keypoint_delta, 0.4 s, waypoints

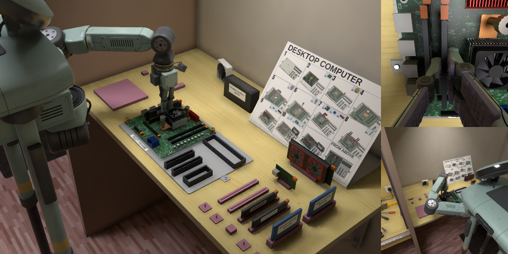R -85 849 1268, 0 100 0, 59 0 -81, 6. Base. Camera 1761, 0 60 80, 100 0 0

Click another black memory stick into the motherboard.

R501504499503500495496500505
